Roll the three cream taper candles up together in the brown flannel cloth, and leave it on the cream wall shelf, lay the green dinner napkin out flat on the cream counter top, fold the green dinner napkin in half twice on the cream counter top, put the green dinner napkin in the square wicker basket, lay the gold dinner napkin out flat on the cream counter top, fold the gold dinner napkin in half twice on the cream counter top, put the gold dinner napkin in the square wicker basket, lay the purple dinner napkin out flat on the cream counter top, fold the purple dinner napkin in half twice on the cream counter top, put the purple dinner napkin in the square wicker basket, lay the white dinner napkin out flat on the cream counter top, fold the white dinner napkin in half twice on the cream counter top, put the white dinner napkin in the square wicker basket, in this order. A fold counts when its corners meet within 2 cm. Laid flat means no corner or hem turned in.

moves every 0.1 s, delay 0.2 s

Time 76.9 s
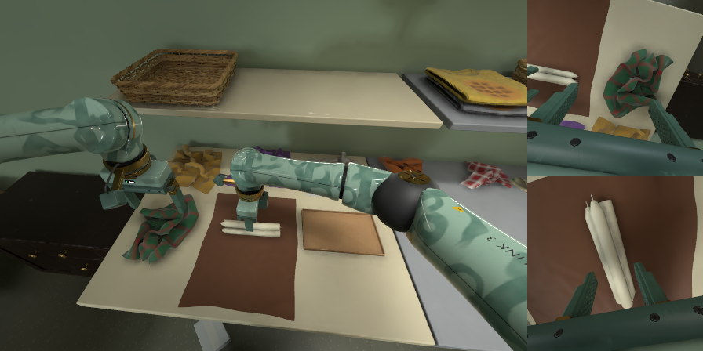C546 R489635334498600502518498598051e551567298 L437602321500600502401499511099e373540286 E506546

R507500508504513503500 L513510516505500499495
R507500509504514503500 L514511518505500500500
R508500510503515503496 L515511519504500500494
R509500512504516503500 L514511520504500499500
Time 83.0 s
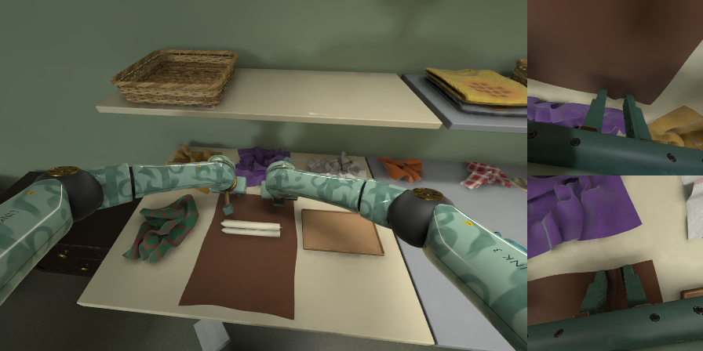C546 R511648364504590542599500490019e559574296 L470649369504591542401500511019e414571307 E506546

R497503499 L503502499
R497503500500500500496 L503502500499500500496
R496503500 L503502500
R497503500499500500497 L503502499500500500497
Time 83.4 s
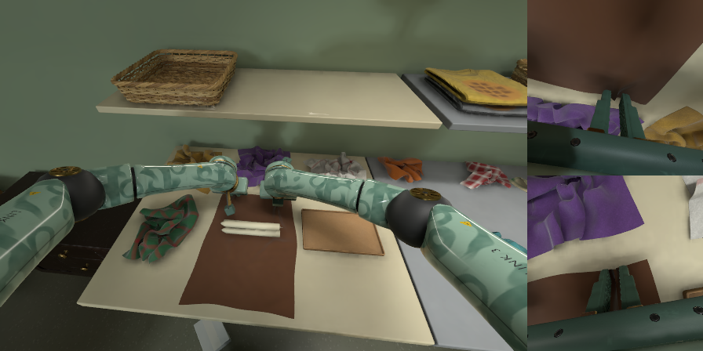C546 R510648364505590543599500490010e558574296 L471649369504591542401500511010e414572307 E506546

R497503499 L503502499
R498503499500500501504 L503502499500500500504
hold
L501502500
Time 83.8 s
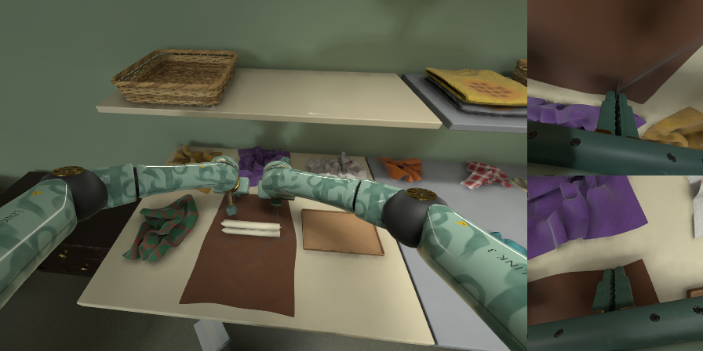C546 R509648364505590542599499490004e557574296 L472649369504591542401499511004e415572308 E506546

hold
R500503500499500500495 L501502500500500499495
hold
hold
hold
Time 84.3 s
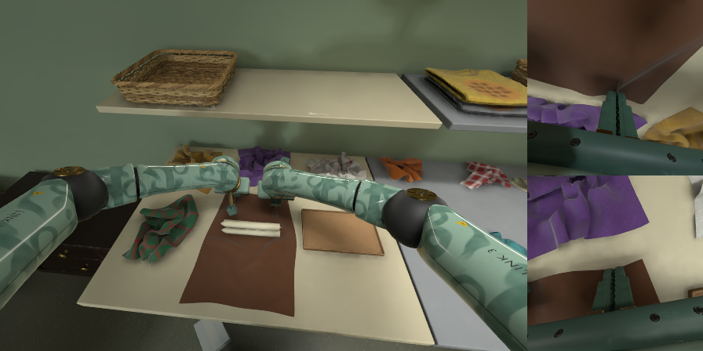C546 R509648364504590542599500490002e557575296 L472649369504590542401500511002e415572308 E506546

hold
hold
L501502499499500500500
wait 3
R500501499 L500500499
R500498498 L500497498
R500494498 L500492497
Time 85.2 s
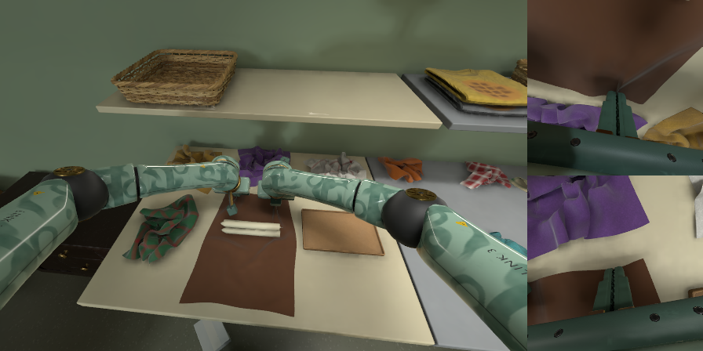C546 R509648364504591542599500490002e557575296 L472649369504591542401500511002e416572308 E506546

R500489497 L500488496
R499486496 L500485495
R500485496 L500485495
R500485496 L499486495
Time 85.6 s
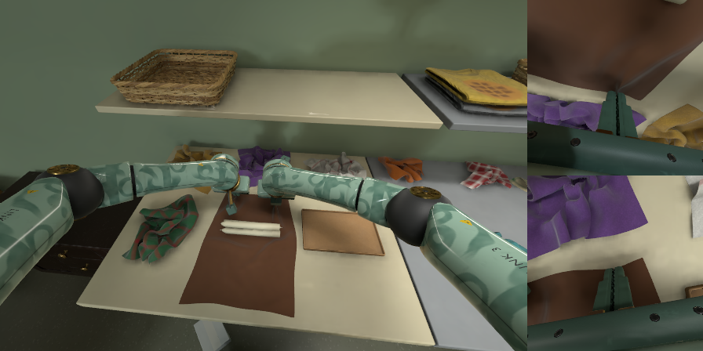C546 R509646363504591542599500490002e558573296 L472646367505591542401500511002e414570307 E506546

R500486495e506490503 L499486494
R499487494 L500487493
R500488493501500500500 L499488493501500500500
R500488492 L499488492
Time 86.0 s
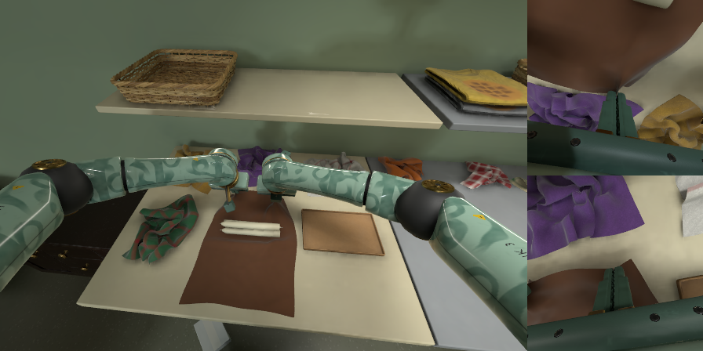C546 R508640362504591542599500490002e562570297 L472640365505591542401500511002e411567307 E506546

R499488491501500499500 L499488491501500500500
R499488490 L499488490501500500500
R499489489501500500500 L499489490501500500500e493492500
R499489489 L499490489501500500500
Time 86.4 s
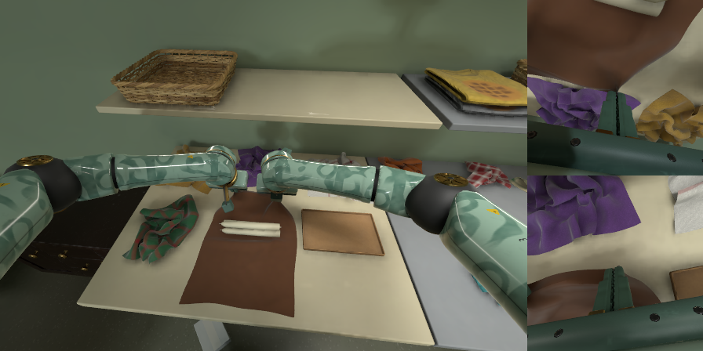C546 R508634358504590543599500490002e565568297 L472635362505590543401500511002e407565307 E506546

R499490488502500500500 L499491487501500500500
R499491486502501500500 L499491485502500500500
R499492483502501500500 L498492483502500500500
R499492481502500499500 L498492482503500500500
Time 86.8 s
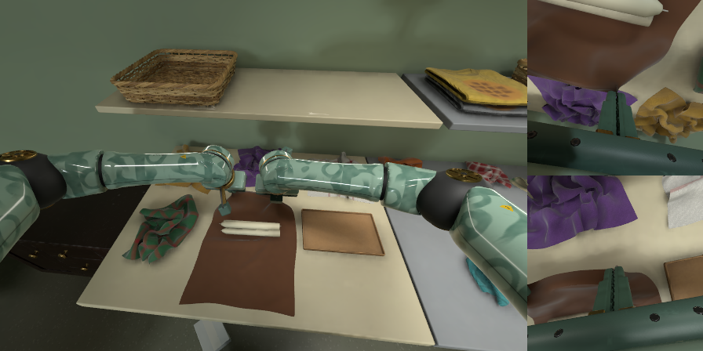C546 R508630353504589545599500490002e568566297 L471630357505589545401500511002e404562306 E506546

R499493481503500499500 L499493482
R498495485 L498495484502500500500
R499496489501500500500 L499497489502500500500
R499498494501500500500 L500499494
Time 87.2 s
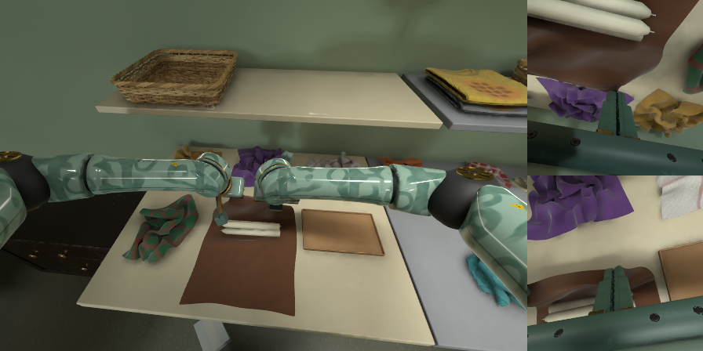C546 R507626346505587549599500489002e571565297 L470627350505588548401500511002e400562305 E506546

L500499498
hold
hold
hold
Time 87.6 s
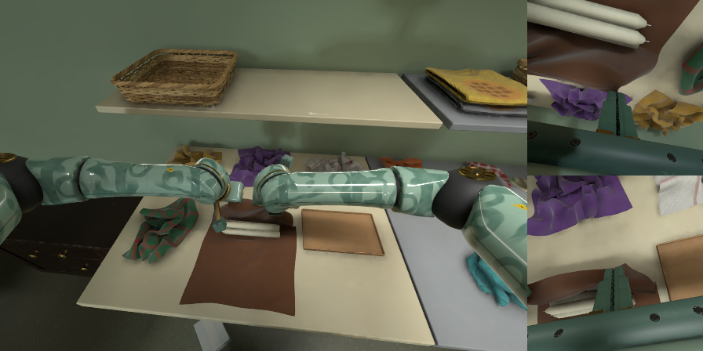C546 R506626343505586550599500489002e571564297 L470626347505587550401500511002e399562304 E506546

hold
hold
hold
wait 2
R500498497501500500500 L500499497502500500500
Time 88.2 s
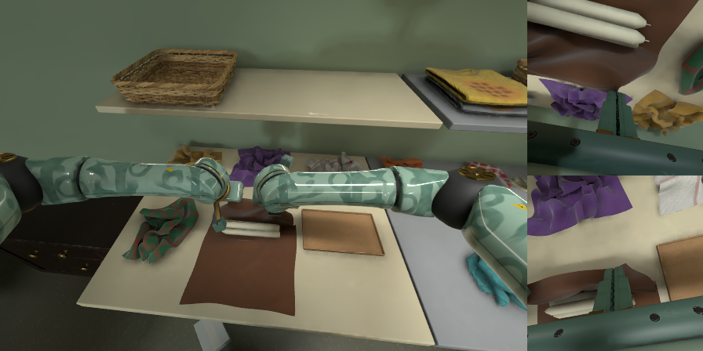C546 R506626343505587550599500489002e571564297 L470626347505587549401500511002e399562304 E506546

R500498495503500500500 L499498495503500500500
R500497491504500500500 L498497491504500499500
R500496488505500500500e502497500 L498496488505500499500
R500495486505500499500 L498496486505500500500
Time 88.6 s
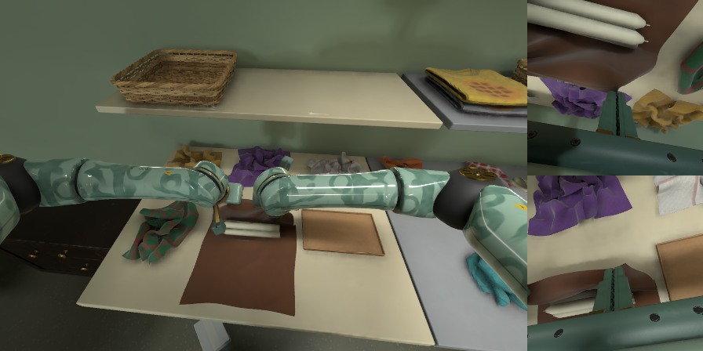C546 R506625342505585552599500489002e572565297 L470626346505585552401500511002e398562304 E506546

R500495485505500499500 L498496485505500500500
R499497485505500499500 L498497485505500499500
R499498486505500500500 L499498486505500499500
R499499487504500500500 L499500487504500500500e499503499
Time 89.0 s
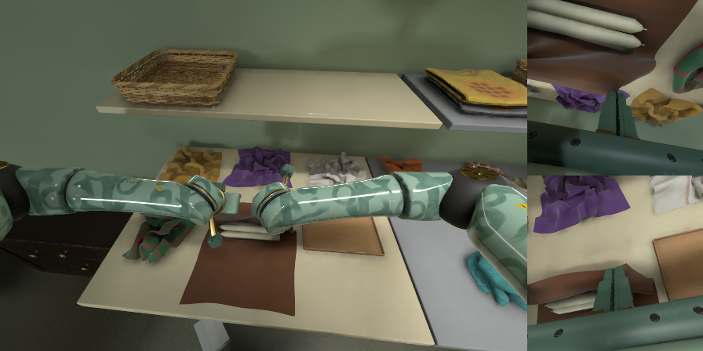C546 R506624336506581558599500489002e573564297 L469624340506581558401500511002e396564302 E506546

R500501488504500499500 L499501488504500500500
R499503489503500499500 L499502490504499500500
R499504489503500500500 L498505489503499500500
R499506489503500500500 L499506489503500500500
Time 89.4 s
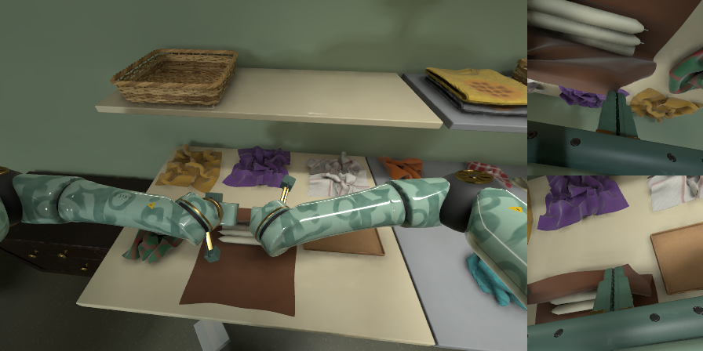C546 R506623330507577564599500490002e572566296 L468624334507577563401500511002e394565300 E506546

R500507489503500500500 L499507490503500500500
R499507491503500499500 L499507491502500500500
R499508491502500499500 L499508491502500500500
R499509492e497505498 L499509492
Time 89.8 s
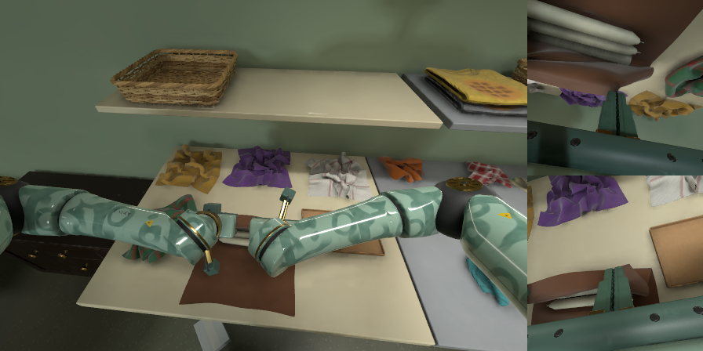C546 R505626326507574567599500490002e571569296 L468627330507574567401500510002e394569299 E506546

R500511492e497505498 L499511492
R500513492e498507498 L500513493
R500513493e498508497 L500514493
R500510495 L499510495
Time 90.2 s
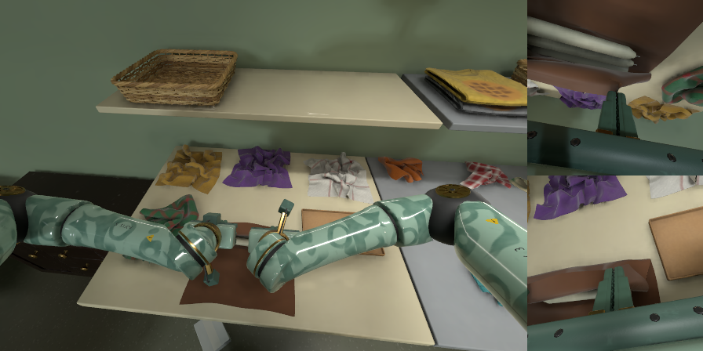C546 R505631323507573568599500490002e570572295 L467631327507573568401500510002e394572297 E506546

R500507497 L499507497
R500504498 L500504498
hold
hold
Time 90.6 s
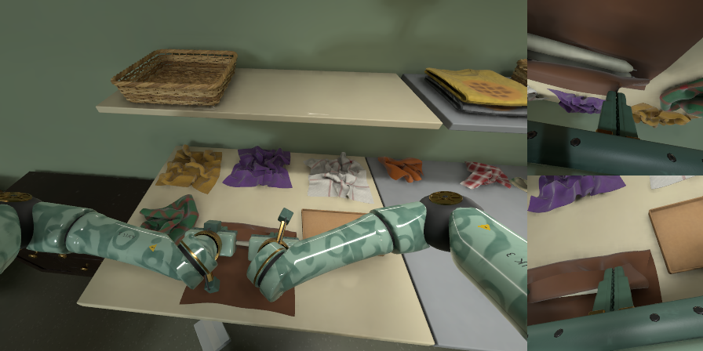C546 R505635321507573568599500490002e569575294 L467636325507573568401500510002e395575296 E506546

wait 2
R500500497 L499500498499500500500
R500501495499500500500 L499501495
R500502491498500500500 L498502491498500500500
R500503489497500500500 L498504488497500501500
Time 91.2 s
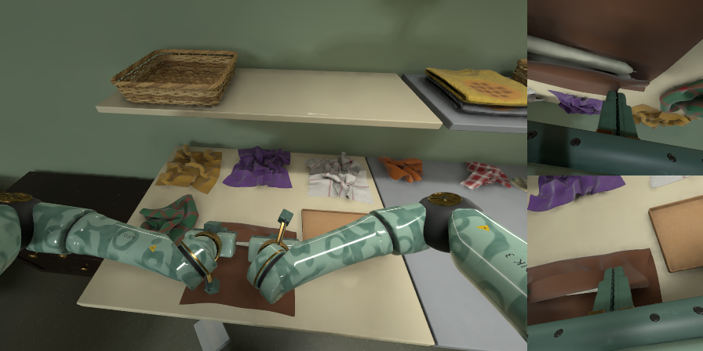C546 R505635320507573568599500490002e569575294 L467636324507574567401500510002e395575296 E506546

R500504487497500501500 L498504488497500501500e500501500
R501505488497500501500 L498504488497500500500
R501505490496500500500 L498505490497500500500
R501505493496501499500 L498506492496500501500
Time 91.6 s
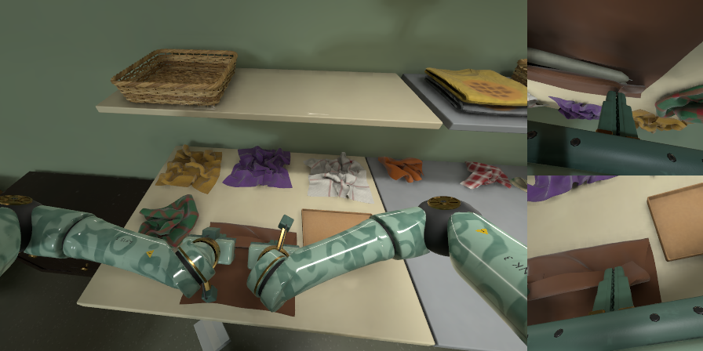C546 R504637315506576565599501490002e569577293 L466637320507576564401500511002e394576295 E506546

R500506495495501500500 L498507496494500501500
R501508497493500500500e501496501 L499508498493500501500
R501509498492500500500 L499509498492500501500
R501510498491500500500 L499509498492500501500
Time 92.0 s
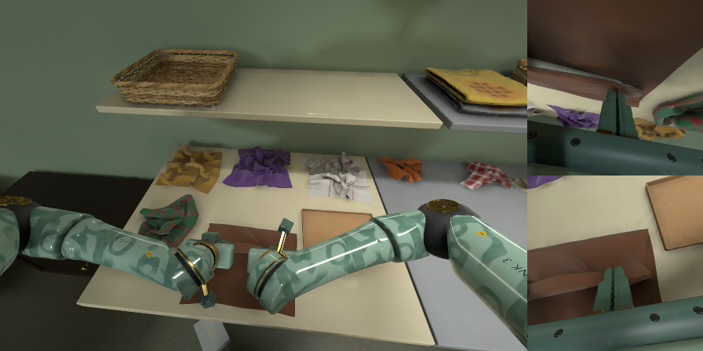C546 R504639313506580559599500489002e569578292 L466640317507581558401501511002e394576295 E506546

R501510498491500501500 L498509498491499502500
R501509498491500501500 L499509499491499502500
R501507498491500500500 L500507499492500501500
R501505498492500500500 L499505499493500501500
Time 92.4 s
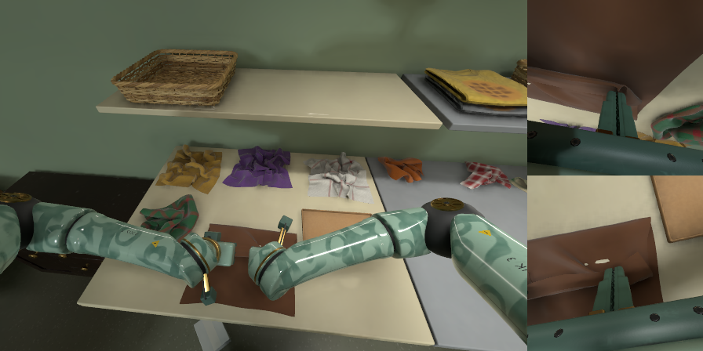C546 R504644312505587549599500490002e570577292 L466645316505588548401500510002e395575296 E506546

R501503499494500500500 L498503500494500501500
R502503501496501500500 L500502502496500501500
R502502505497500500500 L500501504497500500500
R502501507497500500500 L500501506497500500500e502494505
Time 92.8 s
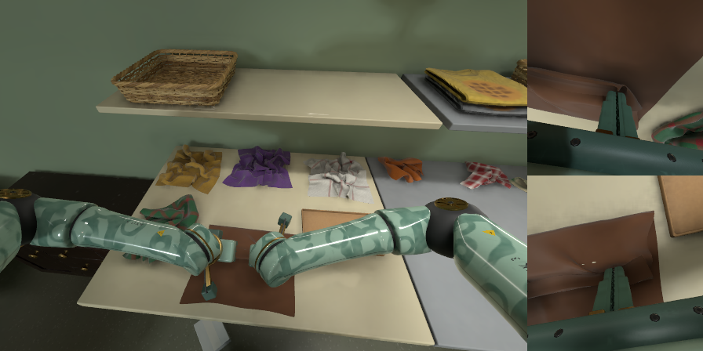C546 R504646311504592539599500490002e571577292 L466647316504592539401500510002e395574297 E506546

R502501508497500500500 L499501509497500501500
R502501510 L500501510497500501500
R502501510498500500500 L500500511498500501500
R502501510498500500500 L500500510498500500500
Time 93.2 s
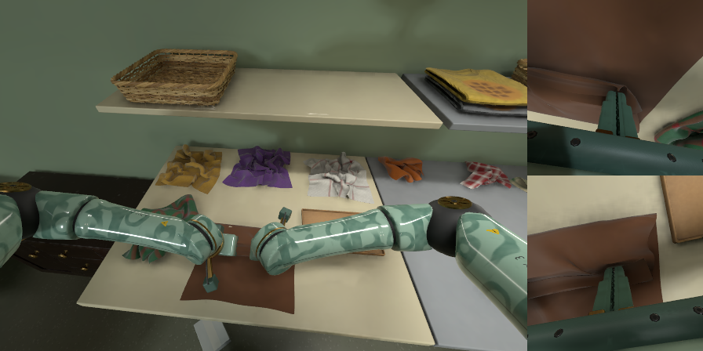C546 R504646314503593535599501490002e572576292 L466647318504594535401500511002e396572299 E506546

R502501509498500499500 L500501509498500500500
R502500509498500499500 L500501508498500501500
R502500506498501500500 L499500507
R502501504 L499500505499500501500
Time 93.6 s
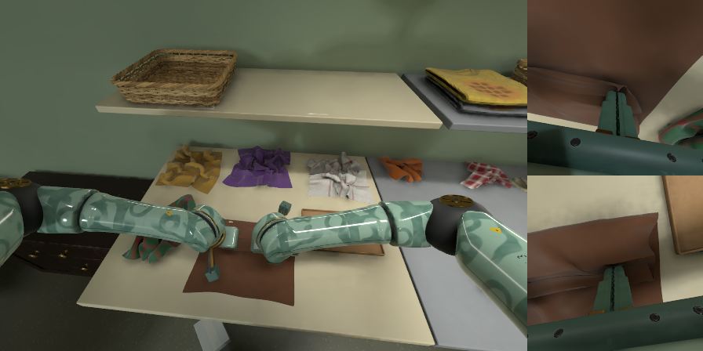C546 R505647318503594533599500490002e572576293 L467647322504595532401501511002e397571300 E506546

R501500502499500500500
R501500502
hold
hold
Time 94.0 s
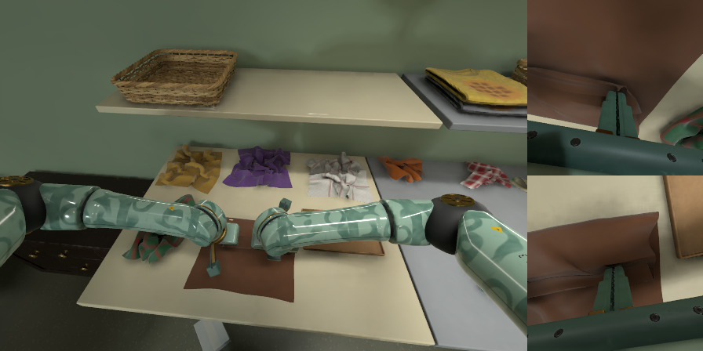C546 R505647319503595531599501490002e572576293 L467647323503595531401500511002e398570300 E506546

R501500498 L499500498
R501499495 L499499496
R501499493 L498499494
R501498493500500499510 L498499493500500500510
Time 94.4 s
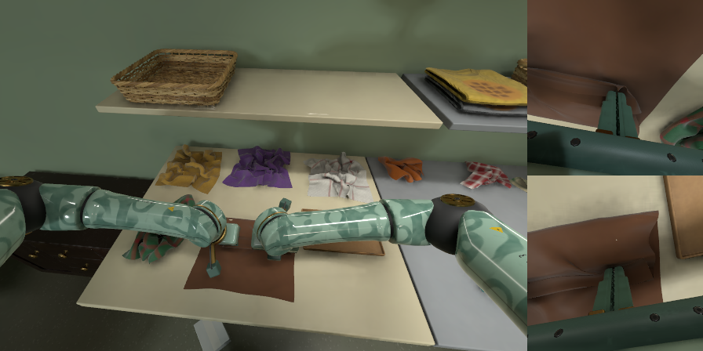C546 R505647319503595531599501490002e572575293 L467647323503595531401500511002e398570300 E506546

R501499494500500499509 L499499494
R500499496500500500520 L500498495500500500511
R500498497 L500498496
R500497496500500500514 L500498497
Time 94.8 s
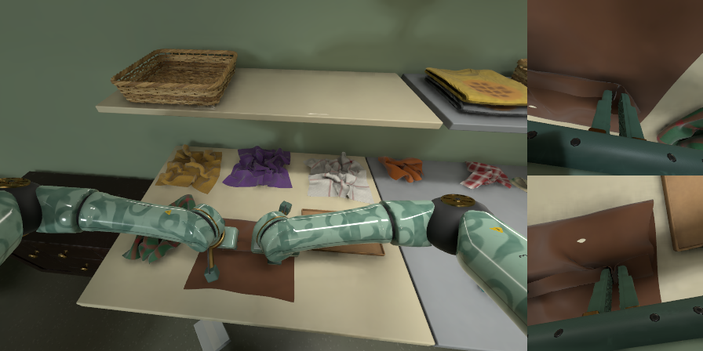C546 R505646316503595531599500490011e572576293 L466647320503595531401500511022e397571300 E506546

R500494494 L499495495
R499491492499500500500 L499491492499500500505
R499487490498500500500 L499487490498500500500
R499485489498500500505e499488505 L499484489498500501503
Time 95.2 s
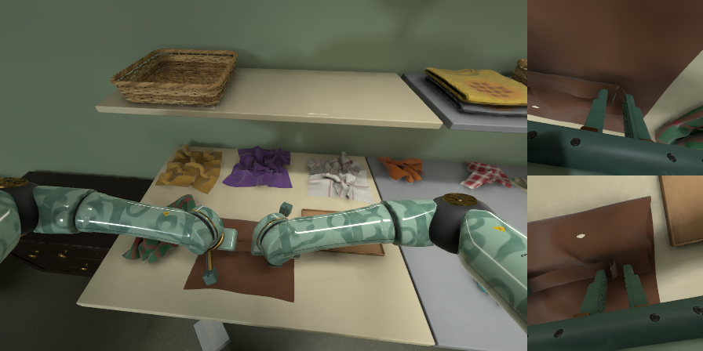C546 R505645314503595530599500490025e572575293 L466645318503595530401500511027e396570299 E506546

R499486491 L499486490498500501500
R499490493499500500500 L499490493
R500495496 L500495496499500500500
hold
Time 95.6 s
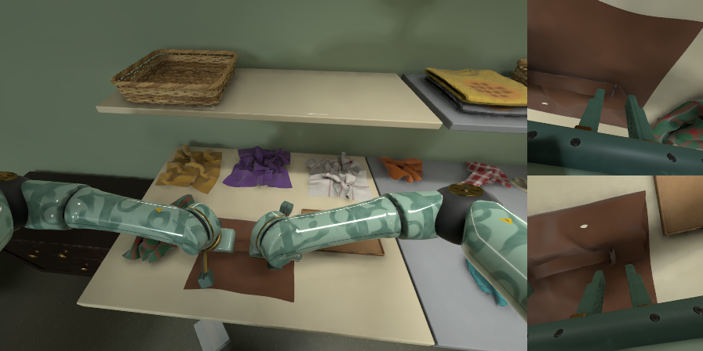C546 R504639310503596529599500490030e573571295 L465640314503596528401500511031e395567300 E506546

R500499500
hold
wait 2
R502498499 L500497500
R504496499 L499495500
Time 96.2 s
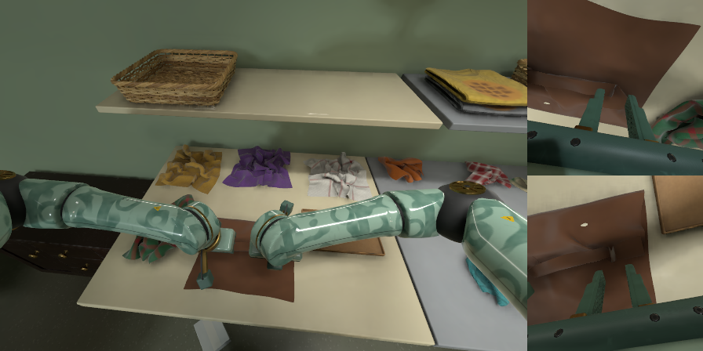C546 R504638310503596528599500489030e573570295 L465639314503596527401500511031e395567300 E506546

R507493500 L499492500
R510490500 L499489501
R512489500 L498488501
R513489500 L498487501
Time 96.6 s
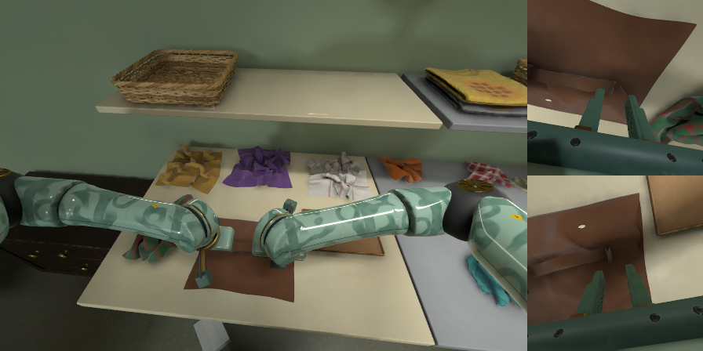C546 R506636310503596528599500490030e574569295 L465636314503596527401500511031e394566300 E506546

R514489500 L499488501
R513490500499500499503 L499489501
R512492501499498499500 L499492501500502500500
R511494501499496499504 L500494502500504501506
